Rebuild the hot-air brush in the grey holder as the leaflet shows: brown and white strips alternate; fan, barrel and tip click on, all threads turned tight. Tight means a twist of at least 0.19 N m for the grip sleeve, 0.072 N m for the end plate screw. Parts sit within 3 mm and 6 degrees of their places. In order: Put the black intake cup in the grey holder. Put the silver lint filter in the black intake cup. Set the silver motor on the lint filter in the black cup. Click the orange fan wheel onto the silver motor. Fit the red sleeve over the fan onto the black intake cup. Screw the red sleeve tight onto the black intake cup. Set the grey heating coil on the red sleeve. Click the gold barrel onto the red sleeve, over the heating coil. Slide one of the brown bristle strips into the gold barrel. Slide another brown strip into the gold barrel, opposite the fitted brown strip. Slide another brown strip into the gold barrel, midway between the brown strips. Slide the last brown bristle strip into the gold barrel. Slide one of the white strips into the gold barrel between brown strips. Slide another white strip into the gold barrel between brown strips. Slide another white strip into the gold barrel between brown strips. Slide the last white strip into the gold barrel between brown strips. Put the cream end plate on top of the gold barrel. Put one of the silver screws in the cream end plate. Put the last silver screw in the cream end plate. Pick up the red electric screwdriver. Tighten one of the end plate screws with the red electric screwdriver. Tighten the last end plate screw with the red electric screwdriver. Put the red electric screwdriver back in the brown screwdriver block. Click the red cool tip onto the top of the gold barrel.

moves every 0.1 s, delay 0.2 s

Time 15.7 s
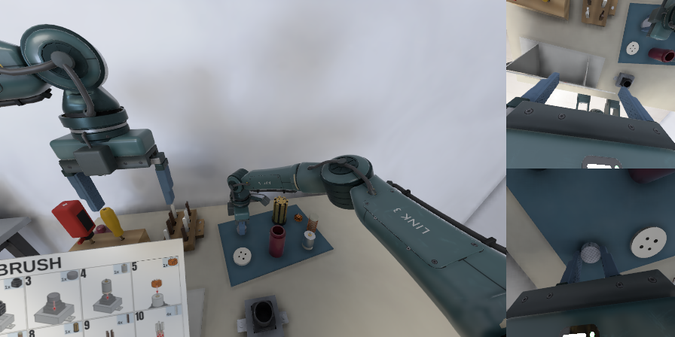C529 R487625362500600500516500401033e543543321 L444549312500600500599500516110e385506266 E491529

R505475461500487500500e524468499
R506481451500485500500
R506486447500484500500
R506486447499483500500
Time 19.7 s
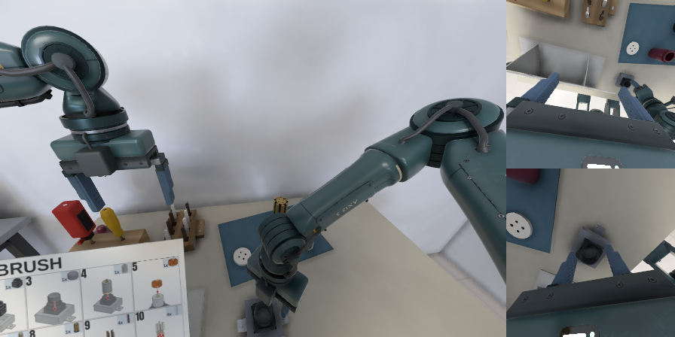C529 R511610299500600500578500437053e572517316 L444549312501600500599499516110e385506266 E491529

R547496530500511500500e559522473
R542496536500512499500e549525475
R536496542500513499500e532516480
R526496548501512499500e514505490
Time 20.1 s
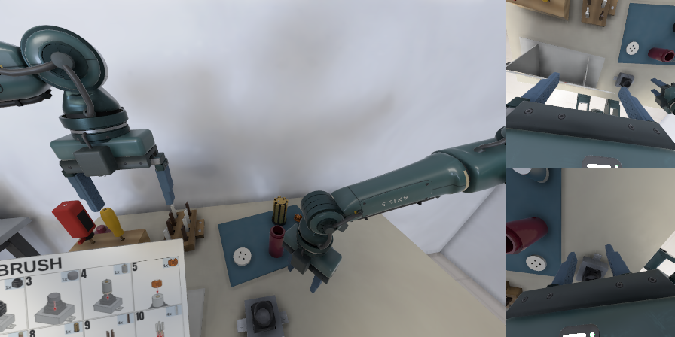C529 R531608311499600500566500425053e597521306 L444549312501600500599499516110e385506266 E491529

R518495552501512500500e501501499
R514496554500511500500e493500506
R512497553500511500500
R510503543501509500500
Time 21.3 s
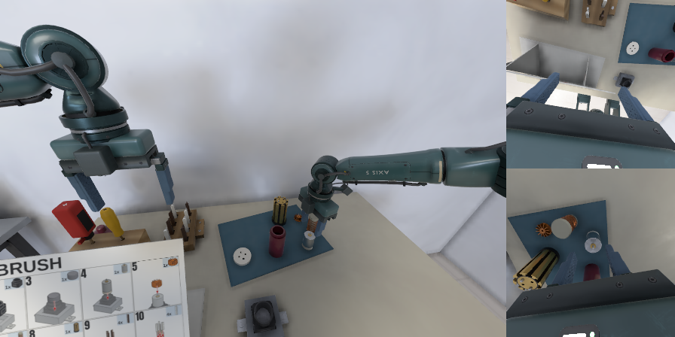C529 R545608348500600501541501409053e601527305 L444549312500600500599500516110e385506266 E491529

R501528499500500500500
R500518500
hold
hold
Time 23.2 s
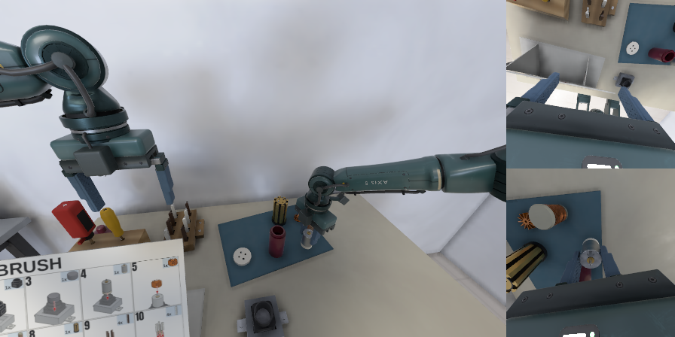C529 R541611341500600500549500413035e600529305 L444549312500600500599500516110e385506266 E491529

R467486455500483500500
R467486455499483500500
R467486455499483500500
R467486455499484500500
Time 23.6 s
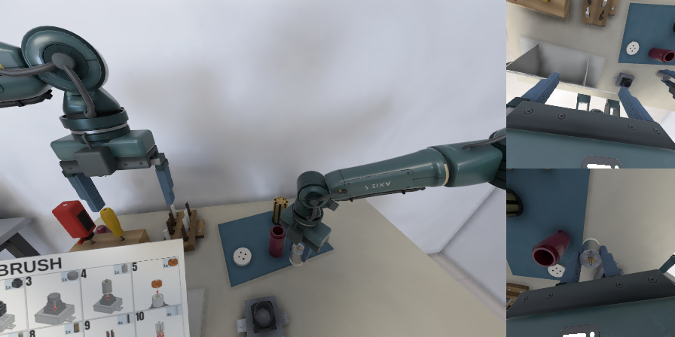C529 R527605322500600501569500427035e596523307 L444549312500600500599500516110e385506266 E491529

R467486455500484500500
R467489455500483500500e461486512
R469496458499482500500e458490512
R477511470499484501500e466503512
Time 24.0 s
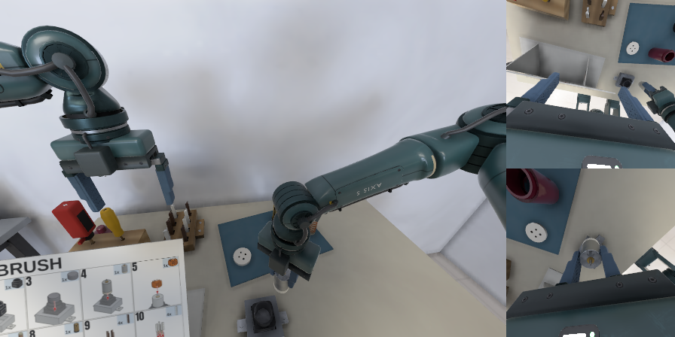C529 R515600306501600501582500443035e585518311 L444549312500600500599500516110e385506266 E491529

R488523484499488501500e476511510
R496519494e488510506
R499508499500498500500e495504502
Re500501500
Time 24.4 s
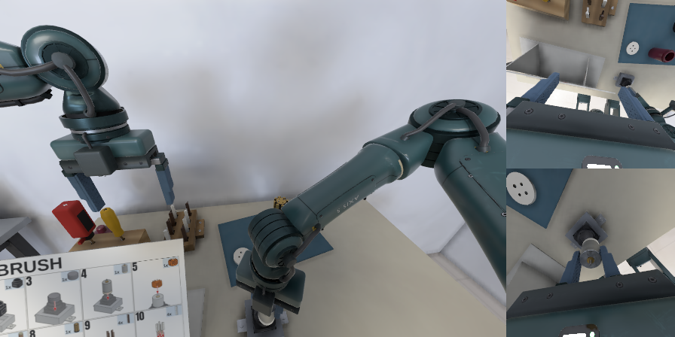C529 R506604292500600500593500464035e570518316 L444549312500600500599500516110e385506266 E491529

hold
R500499501
R498501506
R497503512
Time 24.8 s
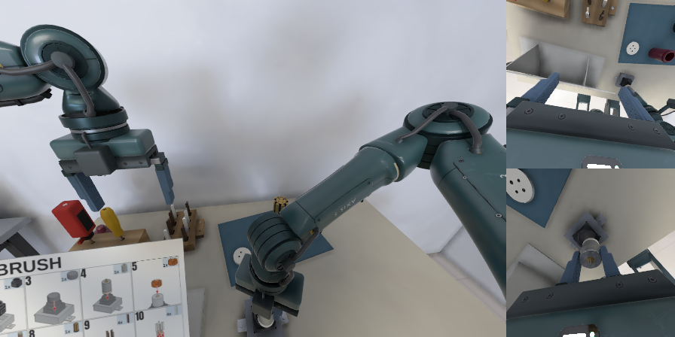C529 R506605292500600500593500464035e569518317 L444549312500600500599500516110e385506266 E491529

R497506510
R499509504
R500511500
R500512499
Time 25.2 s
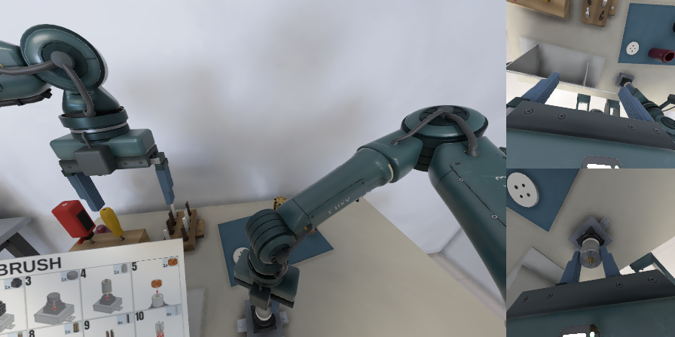C529 R504607296500600500593500464035e569520317 L444549312500600500599500516110e385506266 E491529

R500514500
R500514501
R500509500
hold
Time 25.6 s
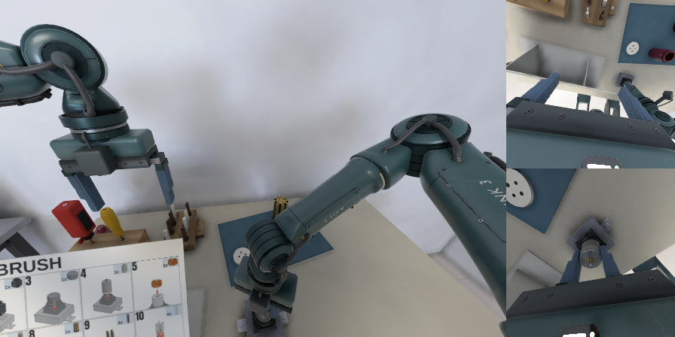C529 R504612296500600500593500465035e568523318 L444549312500600500599500516110e385506266 E491529

hold
R500501500500500500511
hold
R500500500
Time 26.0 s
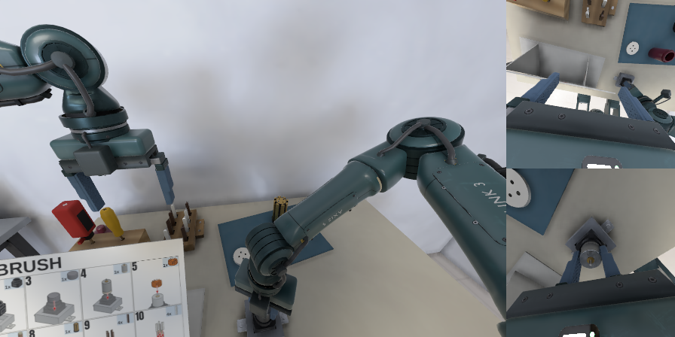C529 R504614296500600500593500464035e567525319 L444549312500600500599500516110e385506266 E491529

hold
R500498500
R500491500
R500483500
R500476500
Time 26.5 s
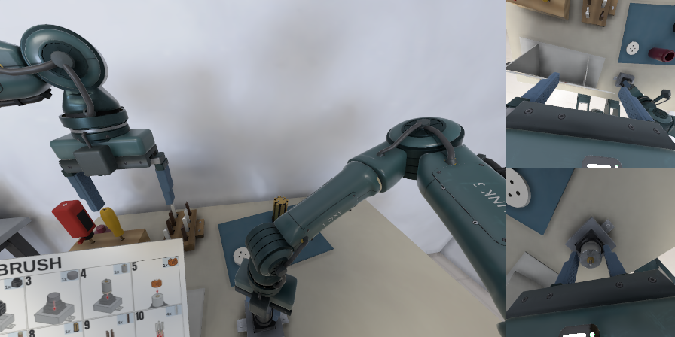C529 R504614296500600500593500464046e567524319 L444549312500600500599500516110e385506266 E491529

R502475503500501500505
R510481519500508500500e519487491
R518489538500515500500
R523493548500519500500
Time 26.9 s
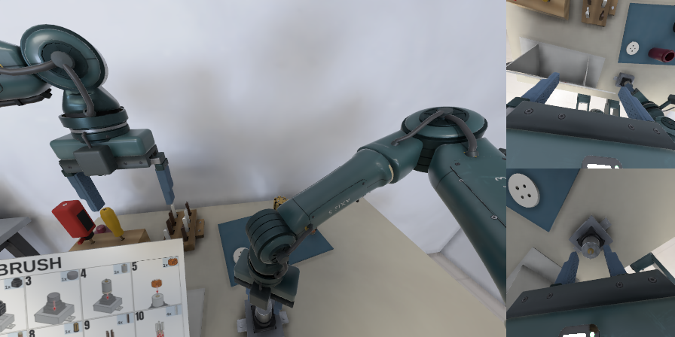C529 R505605296500600500593500464051e570520317 L444549312500600500599500516110e385506266 E491529

R524494549500520500500
R523493548500520500500
R524493548500520500500
R524494548500519500500
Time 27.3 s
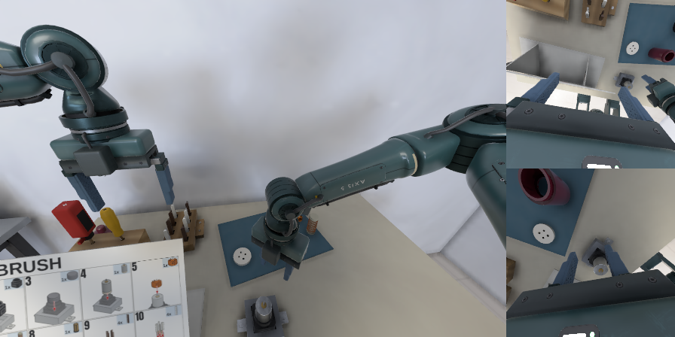C529 R513601314500600500581500442051e583519312 L444549312500600500599500516110e385506266 E491529

R524494548500519500500
R523494548500520500500e506500497
R523494548501520500500
R523494548501519500500
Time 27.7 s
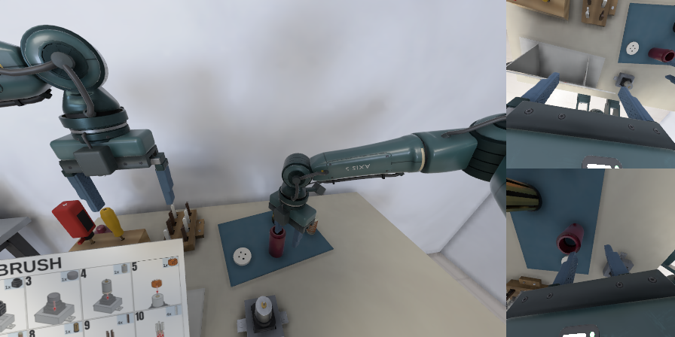C529 R523599334500600499562500421051e590521310 L444549312500600500599500516110e385506266 E491529

R523496548500518500500
R523503548500517500500
R521511546500517499500
R517522543501516499500
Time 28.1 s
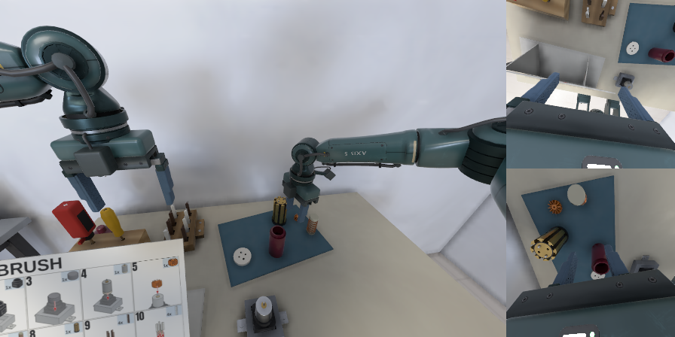C529 R532597354500600500537500407051e590522310 L444549312500600500599500516110e385506266 E491529

R511531540501516500500
R508539533501517500500
R508542526501517500500
R512538515501515500500
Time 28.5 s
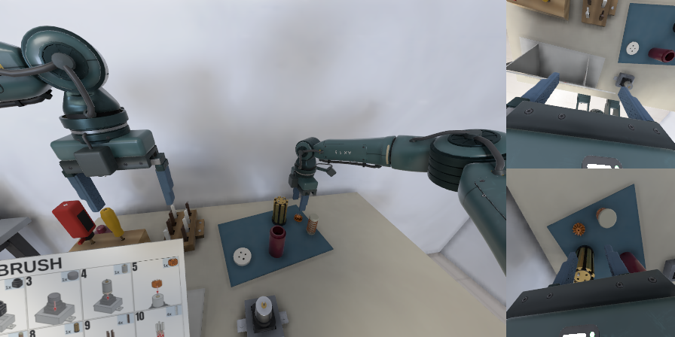C529 R540605373500600499514499401051e583529315 L444549312500600500599500516110e385506266 E491529

R515530506501512500500
R511517501501507500500
hold
hold
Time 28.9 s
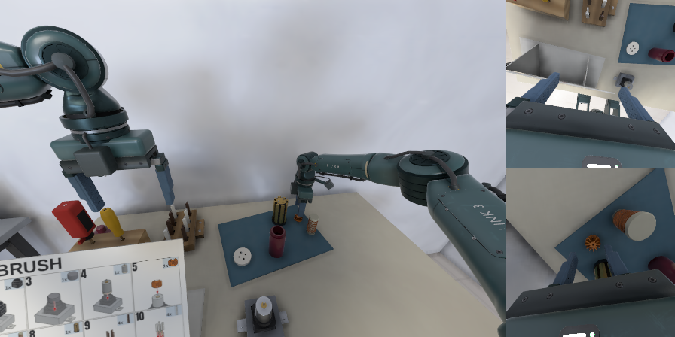C529 R545620380500600500492500400051e578539318 L444549312500600500599500516110e385506266 E491529

hold
R497507497
R495513495
R495517495
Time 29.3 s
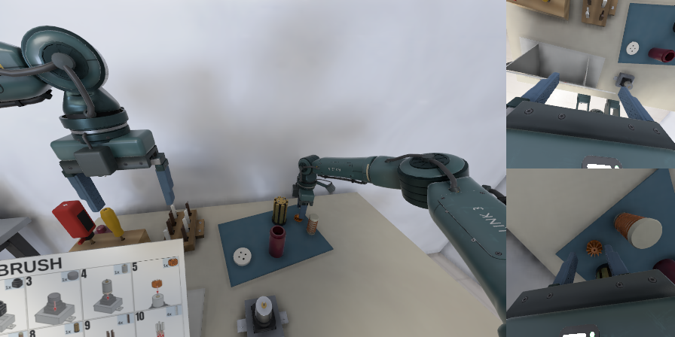C529 R546621380500600500490500400051e579540318 L444549312500600500599500516110e385506266 E491529

R498516499
R500511500
R500504500
hold
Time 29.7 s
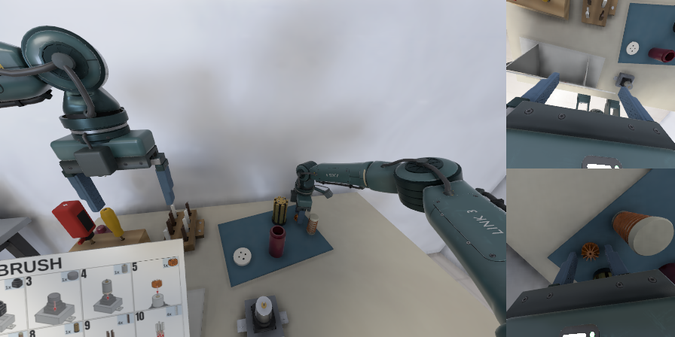C529 R544627378500600500490500400051e578543318 L444549312500600500599500516110e385506266 E491529

R500500500500500500460
R500500500500500500460
R499500500500500500460
R500500500500500500463
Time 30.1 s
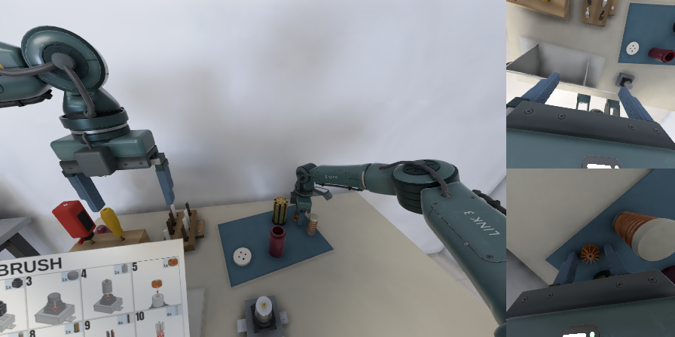C529 R544628378500600500490500400045e578543318 L444549312500600500599500516110e385506266 E491529

hold
hold
hold
hold
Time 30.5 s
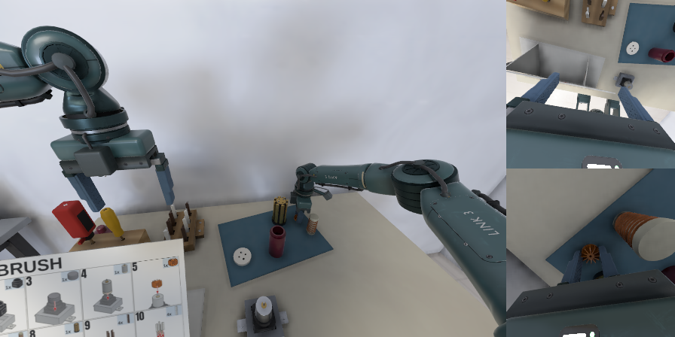C529 R544629378500600500490500400031e578543318 L444549312500600500599500516110e385506266 E491529

R500494500
R500486500500499500500
R500469500500494500500
R499455498500487500500e507473497
R499449490500481500500
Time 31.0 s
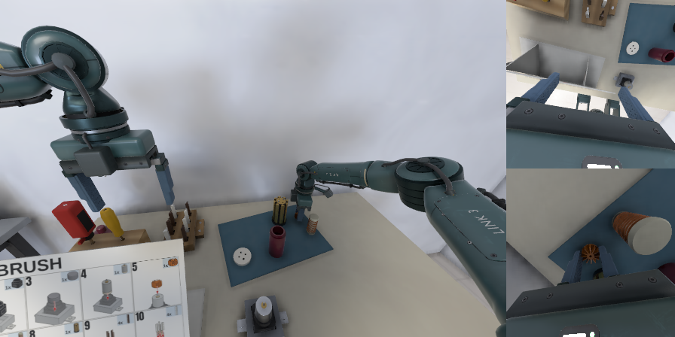C529 R544625378500600500492500400031e579542318 L444549312500600500599500516110e385506266 E491529

R498454479499478500500
R497469464499478499500
R495485451500478499500
R494496445500479500500
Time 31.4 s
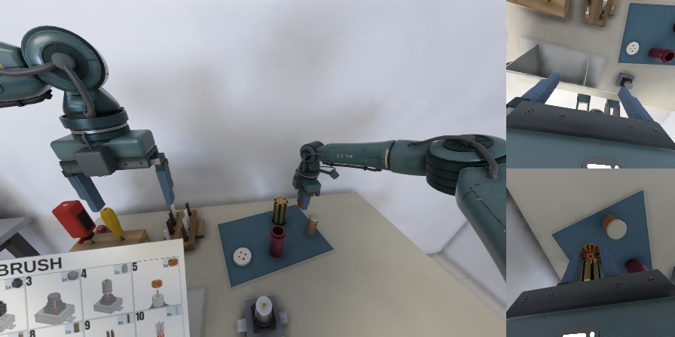C529 R544605373500600500519500402031e585530315 L444549312501600500599500516110e385506266 E491529

R494499444499479500500
R491500445499479500500
R487500446499479500500
R479500448499479500500e504493495
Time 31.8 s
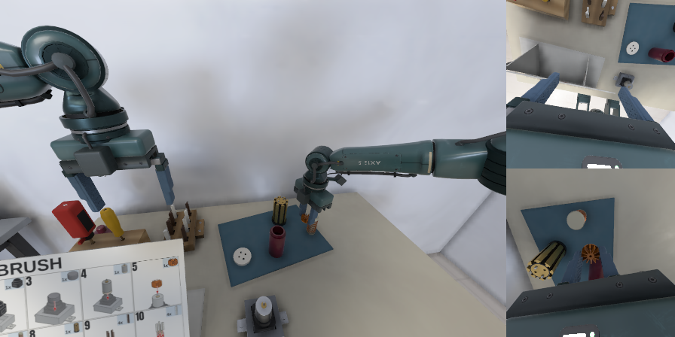C529 R541603350500600501548500412031e597525307 L444549312501600500599499516110e385506266 E491529

R471500452499479500500
R464500457500479500500
R460500461500479500500
R458500461499479500500
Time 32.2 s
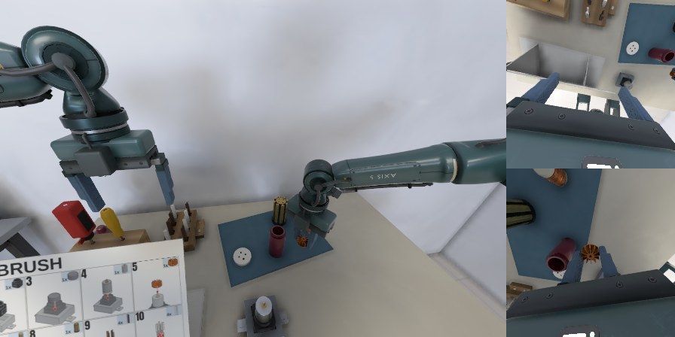C529 R532602329500600500572500431031e599523304 L444549312500600500599500516110e385506266 E491529

R459500463499480500500
R464500467500483500500e465493515
R472500474500486500500e470494511
R484499485e483497506
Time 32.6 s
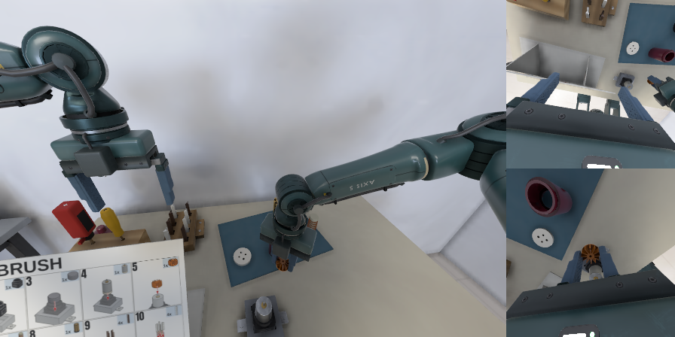C529 R517602315500600500588500453031e587521311 L444549312500600500599500516110e385506266 E491529

R495500495e495500502
hold
hold
R495501488500499500500
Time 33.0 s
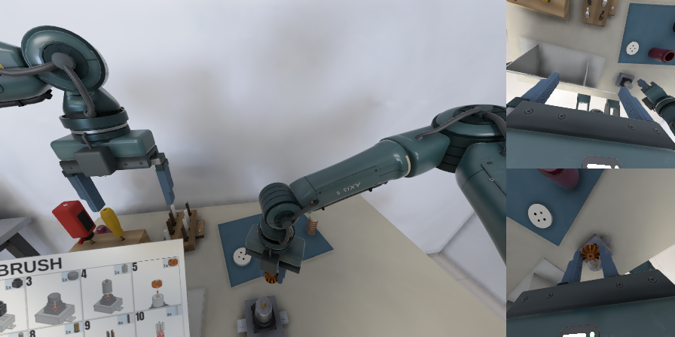C529 R509602308500600500593500464031e579519314 L444549312500600500599500516110e385506266 E491529

R490502476
R488503471
R489503474
R493504484
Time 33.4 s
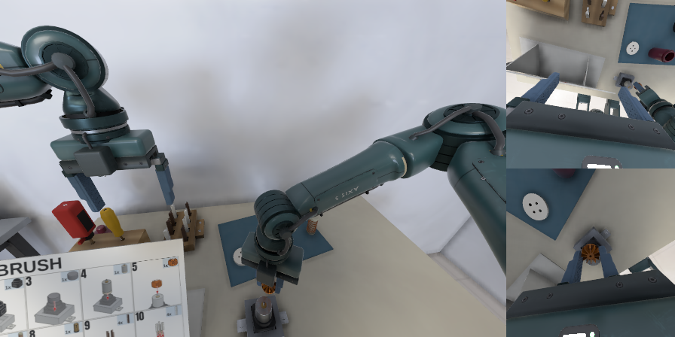C529 R507602303500600500594500465031e576519315 L444549312500600500599500516110e385506266 E491529

R497506494
R500507499
R500507500
hold
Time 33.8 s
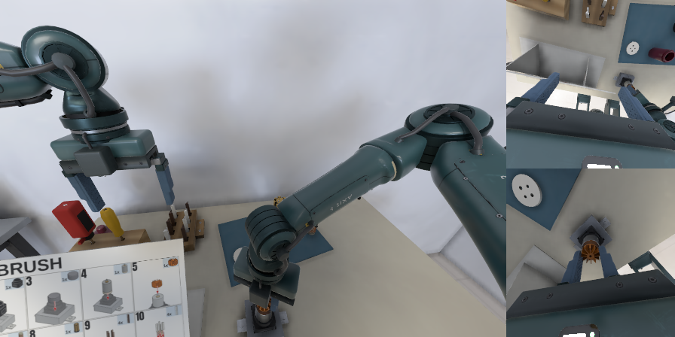C529 R504605296500600500594500465031e570519317 L444549312500600500599500516110e385506266 E491529

hold
hold
R500505500
R500509500
R500511500
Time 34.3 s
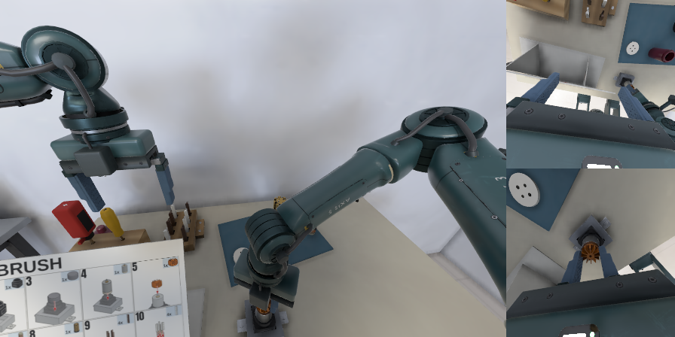C529 R504606296500600500594500465031e570520317 L444549312500600500599500516110e385506266 E491529

R501511500
R501512500
R501510500
R501507500e497499500
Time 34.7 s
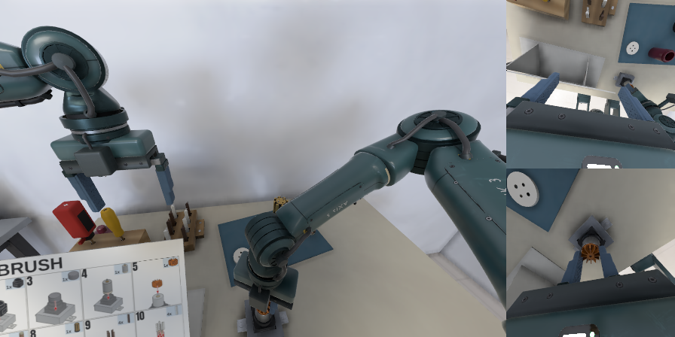C529 R504608296500600501594500465031e569522318 L444549312500600500599500516110e385506266 E491529

R501503500e500498500
R501502500
hold
hold
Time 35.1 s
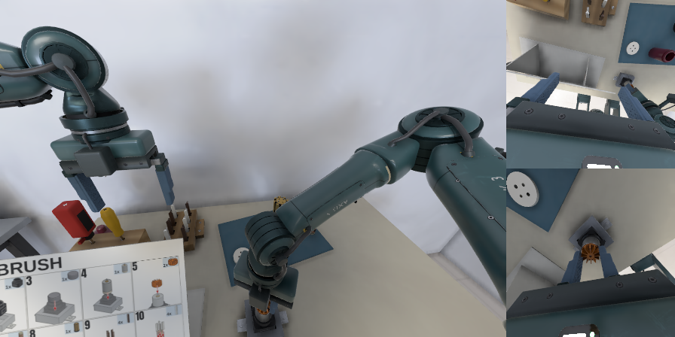C529 R504608296500600500594500465031e569520317 L444549312500600500599500516110e385506266 E491529

R500500500500500500500
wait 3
R500500500500500500512
hold
hold
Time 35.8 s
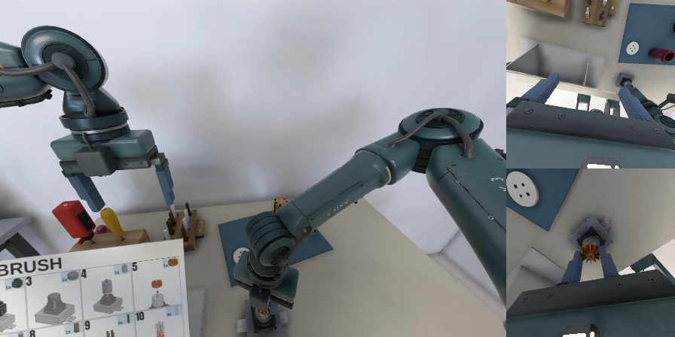C529 R504608296500600500594500465031e569521317 L444549312500600500599500516110e385506266 E491529

hold
hold
R500493500
R501484500500499500526
R502479504500488500500
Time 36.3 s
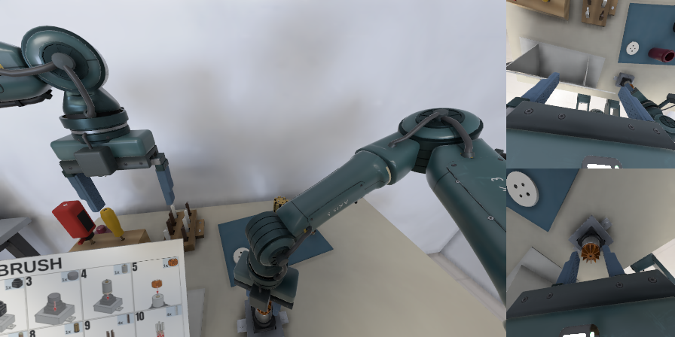C529 R504608296500600500594500465043e569521317 L444549312500600500599500516110e385506266 E491529

R503478509500472500500
R504485515500461500500
R505494519501458500500
R505500520501457500500e510505498
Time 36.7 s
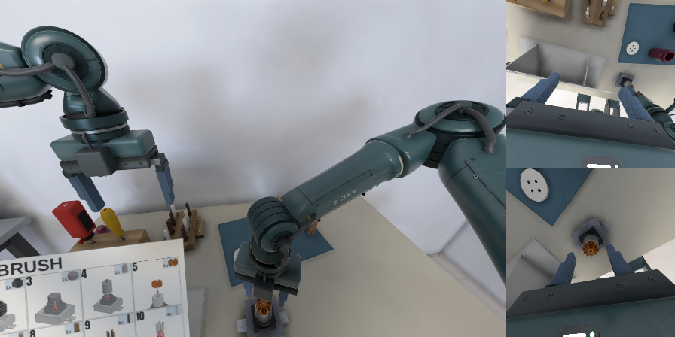C529 R505600297500600500599500483062e573518315 L444549312500600500599500516110e385506266 E491529

R505501520501456499500e509505499
R505501520500456499500e509505499
R506501521500456500500
R506501520500456500500
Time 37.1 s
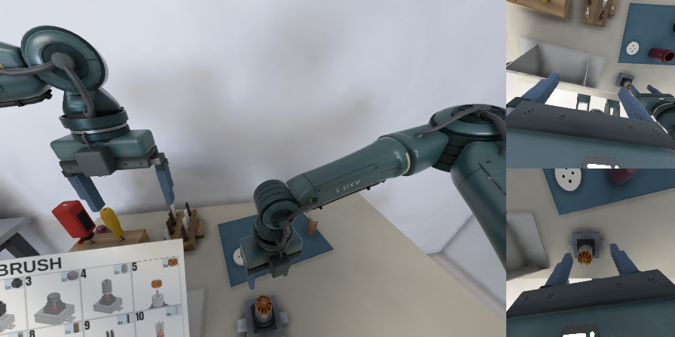C529 R507598305500600500590500543069e578519315 L444549312500600500599500516110e385506266 E491529

R505500520501456500500
R505500520501456500500
R506501520501456500500e505505499
R506501520500456500500e505503499
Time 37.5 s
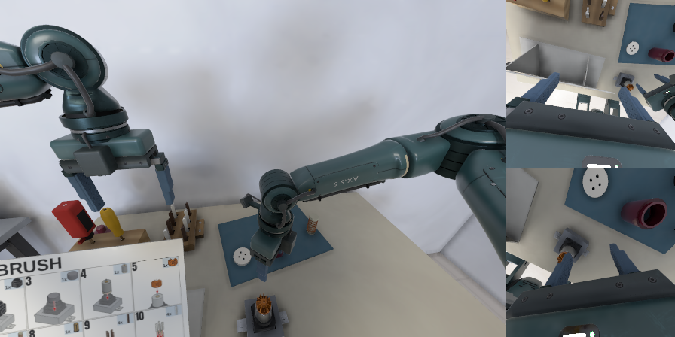C529 R509599314500600500547500588069e581523314 L444549312500600500599500516110e385506266 E491529

R505501520500456500500
R505501520501456500500
R506501520501456500500
R506500521501456500500
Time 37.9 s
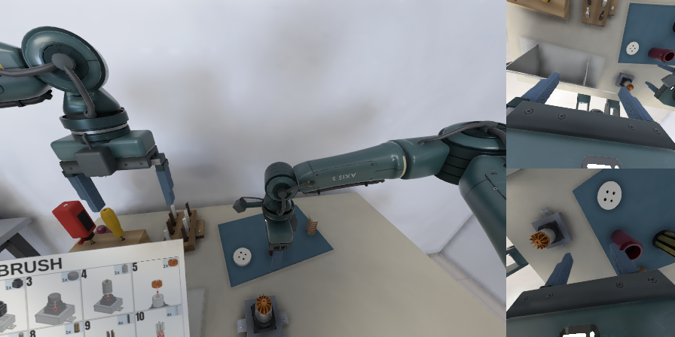C529 R511599322500600499485501599069e584525314 L444549312500600500599500516110e385506266 E491529

R505501520500456500500
R505501520500456500500e500502500
R505501520501456499500
R505500520501456499500
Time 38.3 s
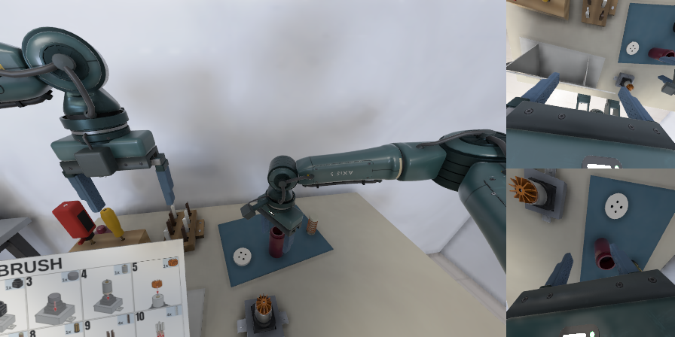C529 R514600331500600500429500570069e585528314 L444549312500600500599500516110e385506266 E491529

R505500520501457500500
R505501518500461500500
R504501514500468500500
R502500508500480500500
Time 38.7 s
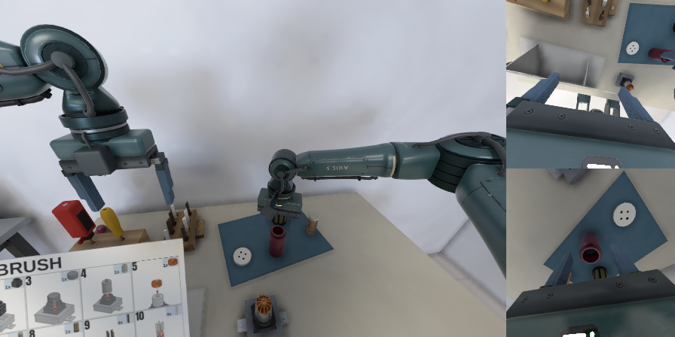C529 R516599339500600500401500515069e585529314 L444549312500600500599500516110e385506266 E491529

R501500503
hold
hold
R501508498
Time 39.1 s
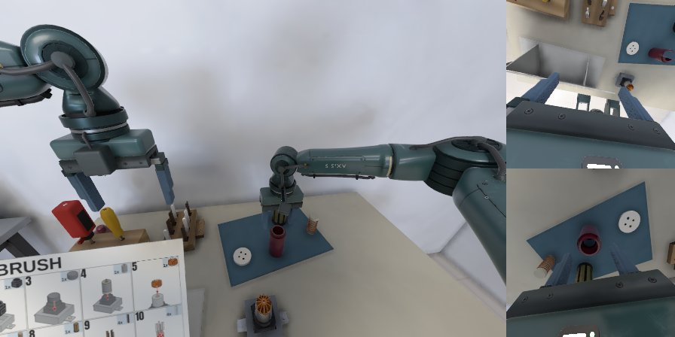C529 R517600343500600499401500484069e585531315 L444549312500600500599500516110e385506266 E491529

R502517497
R502524497e500507501
R500525499501500500500
R499525500
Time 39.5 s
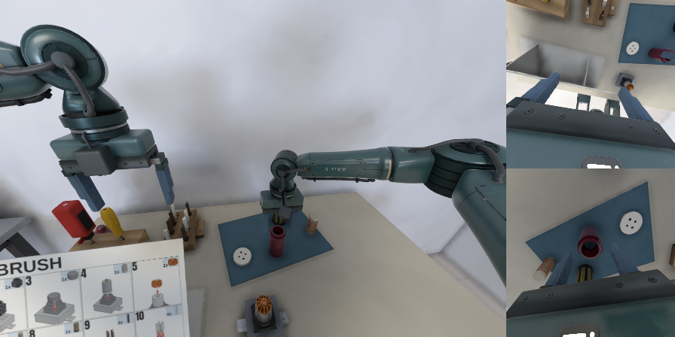C529 R517603343500600499401500484069e585533315 L444549312500600500599500516110e385506266 E491529

R500521500
R500513500
hold
hold
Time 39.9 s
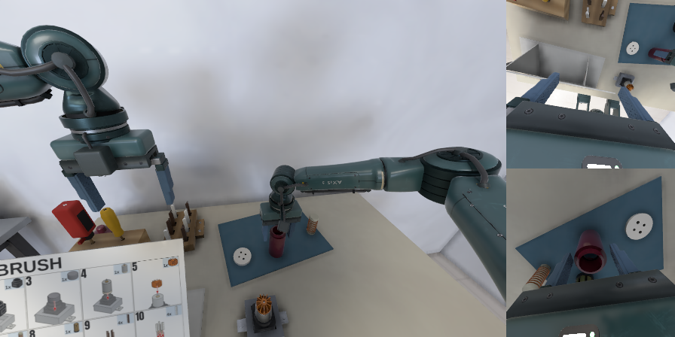C529 R517613342500600500401500484069e584536315 L444549312500600500599500516110e385506266 E491529

R500500500500500500472
hold
hold
hold
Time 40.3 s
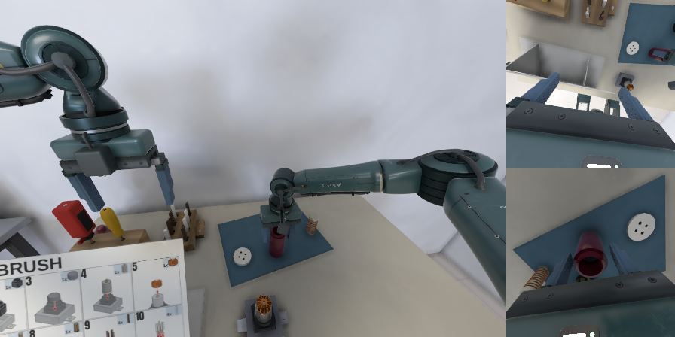C529 R517614342500600500401500484066e584537316 L444549312500600500599500516110e385506266 E491529

hold
hold
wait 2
R500495500
R500487498500499500500
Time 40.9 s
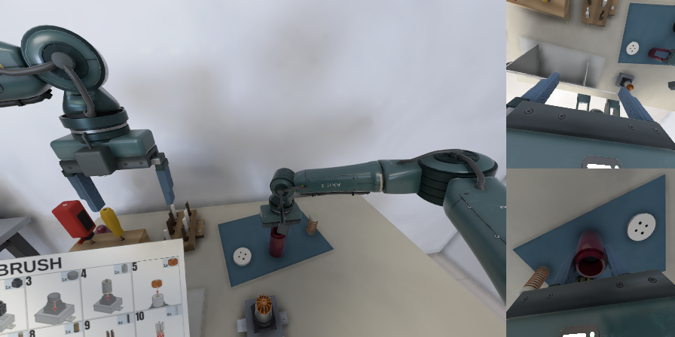C529 R517614342500600500401500484050e584537316 L444549312500600500599500516110e385506266 E491529

R498474491500495500500
R494465481500490500500
R490464470500485500500
R488468462500482500500
